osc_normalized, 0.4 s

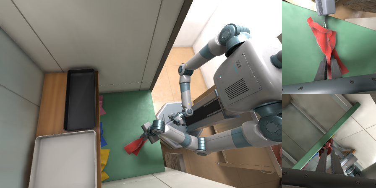R 415 121 833, 92 39 -8, -17 55 82, 13. L 552 168 818, 25 11 -96, -41 91 0, 12. Base. Camera 696 257 1850, -16 -38 -91, -98 13 12

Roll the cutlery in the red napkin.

[0.000, 0.000, 0.000, 0.000, 0.000, 0.000, 0.79, 0.009, -0.005, 0.068, -0.027, -0.033, 0.014, 0.85, 0.000, 0.000, 0.000]
